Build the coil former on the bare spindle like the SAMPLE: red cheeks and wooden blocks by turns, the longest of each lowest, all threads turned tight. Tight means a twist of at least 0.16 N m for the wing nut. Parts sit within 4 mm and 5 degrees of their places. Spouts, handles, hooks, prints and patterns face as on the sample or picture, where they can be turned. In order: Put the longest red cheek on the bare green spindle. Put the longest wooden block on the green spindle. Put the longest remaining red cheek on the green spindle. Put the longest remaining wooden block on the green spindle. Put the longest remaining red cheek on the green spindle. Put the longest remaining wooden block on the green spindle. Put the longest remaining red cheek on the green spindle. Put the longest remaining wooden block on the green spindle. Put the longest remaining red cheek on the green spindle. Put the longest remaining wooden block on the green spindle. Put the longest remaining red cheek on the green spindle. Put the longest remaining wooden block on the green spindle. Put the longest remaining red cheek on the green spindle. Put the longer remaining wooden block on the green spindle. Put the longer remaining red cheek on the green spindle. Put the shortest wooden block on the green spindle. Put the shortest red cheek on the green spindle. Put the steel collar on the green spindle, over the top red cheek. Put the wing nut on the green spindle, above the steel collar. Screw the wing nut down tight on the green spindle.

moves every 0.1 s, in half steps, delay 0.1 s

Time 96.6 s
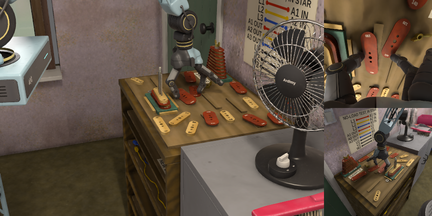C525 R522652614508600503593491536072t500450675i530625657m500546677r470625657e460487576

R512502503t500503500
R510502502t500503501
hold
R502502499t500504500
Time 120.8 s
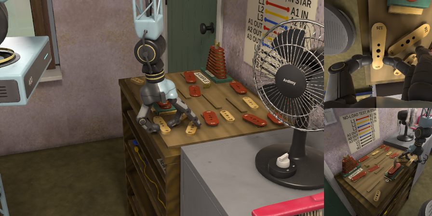C525 R497656548513599504595487528024t500475658i530606671m500522660r470606670e474472533

R499426520
R499420531
R499424537
R500430539e414456548
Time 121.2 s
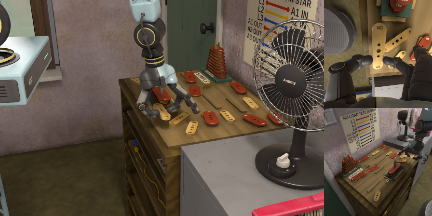C525 R497643551513599504595487528024t500475658i530601674m500522660r470600673e460462539

R500430548e416460539
R499426553e418462531
R500424566e419466525
R499424578e425470518
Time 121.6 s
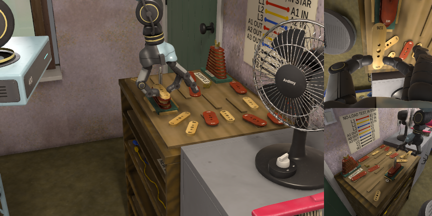C525 R497626562513599504595487528024t500475658i530601674m500522660r470600673e439451548

R500434589e436482525
R500450599e447494538
R500476599e467510548
R499504586
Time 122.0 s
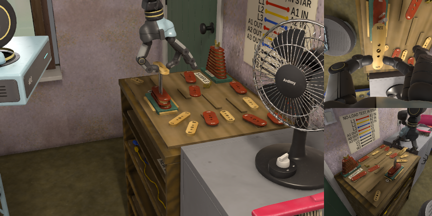C525 R497614578513599504595487528024t500475658i530601674m500522660r470600673e429448552

R500522564
R500526539500500500500
R500520518
R500510506
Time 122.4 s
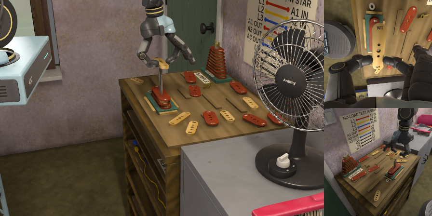C525 R497617592512599503595487528024t500475658i530601674m500522660r470600673e428453561

hold
hold
hold
R498500500503500497500
